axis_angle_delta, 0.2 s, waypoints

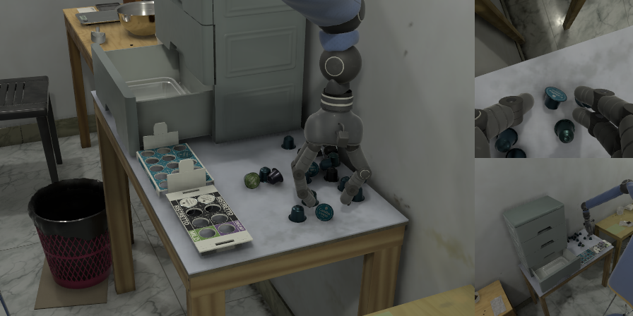R 841 -420 41, -9 -9 -99, -91 41 4, 50, tips 0 -37 176, 15 35 178, -15 36 179. Base. Camera 224 -1342 695, 37 81 -46, 91 -42 0

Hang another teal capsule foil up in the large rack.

position: -0.2 -0.5 -2.0; rotation: 0.66 -0.66 -0.36 6.1; gripper: 2.9; thumb: 0.0 1.2 0.0; index: 0.0 -1.2 0.0; middle: 0.0 -1.3 -0.1
base: 0.0 0.0 0.0
